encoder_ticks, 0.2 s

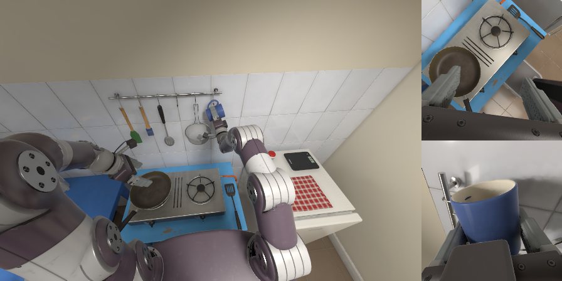R joints -6 48 23 78 -4 -75 76, 720 -101 1315, 95 18 27, 30 -23 -92, 76. L joints 26 6 -3 132 36 47 70, 365 232 1290, 25 -35 -90, -85 -53 -3, 94. Torso joints 921. Camera 25 -8 1799, 70 -8 -71, -11 -99 0
1978,2592,2308,2936,1998,1200,2913,76,2348,2111,2018,3548,2459,2581,2844,94,921

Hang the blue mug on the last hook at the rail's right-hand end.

1981,2688,2296,2837,1993,1126,2901,59,2348,2111,2019,3548,2459,2581,2844,94,921
